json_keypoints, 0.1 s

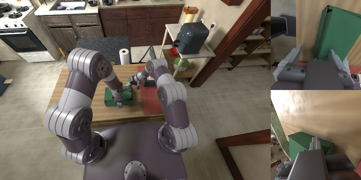R 534 10 956, 5 67 -74, 11 -74 -66, 0. L 362 69 1017, 7 0 -100, 100 -1 7, 94. Base. Head -6 58. Camera 10 -7 1715, 53 -5 -85, -10 -99 0
{"right": {"points": [528.4, -70.5, 1044.7, 532.8, 17.0, 962.1, 535.0, 2.2, 948.9]}, "left": {"points": [353.3, 69.1, 1136.6, 419.1, 69.0, 1021.2, 305.4, 69.6, 1012.7]}, "base": [0.0, 0.0, 0.000], "head": [-0.103, 1.011]}

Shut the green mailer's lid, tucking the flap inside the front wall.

{"right": {"points": [529.4, -70.8, 1044.1, 533.8, 16.8, 961.6, 536.0, 2.0, 948.4]}, "left": {"points": [351.5, 69.2, 1117.1, 416.5, 69.3, 1001.3, 302.8, 69.8, 993.6]}, "base": [0.0, -0.1, 0.000]}
